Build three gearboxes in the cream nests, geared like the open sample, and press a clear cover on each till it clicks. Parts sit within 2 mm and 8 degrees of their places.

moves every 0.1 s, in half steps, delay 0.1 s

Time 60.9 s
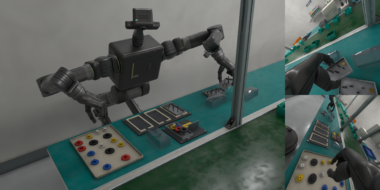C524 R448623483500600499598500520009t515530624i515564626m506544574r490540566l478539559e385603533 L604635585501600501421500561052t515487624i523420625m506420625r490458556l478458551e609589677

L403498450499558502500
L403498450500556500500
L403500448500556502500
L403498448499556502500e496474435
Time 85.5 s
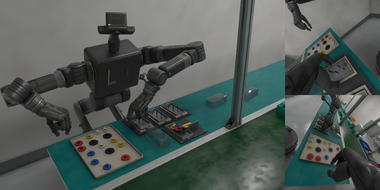C524 R417623462500600499598500520009t515530624i515564626m506544574r490540566l478539559e354603513 L487647517501600500583499555056t515490625i524418625m506419624r490458556l478458551e562589584

Lm500492502r500502503
Li500497500m500491502r500501506l500501504
Lt500501500i500501500m500491502l501503504
L500500502t500499500m500490502r500500503l501502506
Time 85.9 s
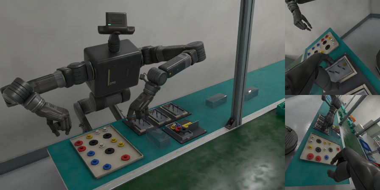C524 R417623462500600499598500520009t515530624i515564626m506544574r490540566l478539559e354603513 L487647517501600500583500555063t515493625i524412625m506417624r490460559l478459552e562589584

L499486502m500490502r500500502
L501462504500500500500i500501500m500501500r500500504l500500504
L513438509t501495500i500503500m500505499r500500503l500500502
L530430520499498502500t501491500i500505500m500508499r500500499l500499499
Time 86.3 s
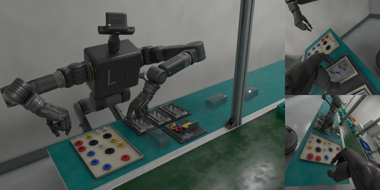C524 R417623462500600500598500520009t515530624i515564626m506544574r490540566l478539559e354603513 L487644517501600501583499555067t515493625i524414625m506408626r490460563l479461558e562588585

L558444533t500499500i500501500m500501500r500500501l501500500e533484550
L583464545500496500500t500499500i500501500m500501500e546494569
L597478552500496500500t500504500i500498500m500502500e551504582
R503498505 L598484556500496500500t500502500i500499500l500500501e548514585
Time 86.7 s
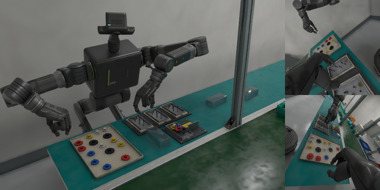C524 R417623462500600499598500520009t515530624i515564626m506544574r490540566l478539559e354603513 L498633523500600500582500557059t515488625i524417625m506413626r490460565l479461559e569585595

R511502520 L598488556500496500500m500502500e542518586
R523510535500502500500 L600490556502494500500e536518588
R539518556500504500500 L600488556e529520585
R549524574500506500500 L600486554500496500500e522520583
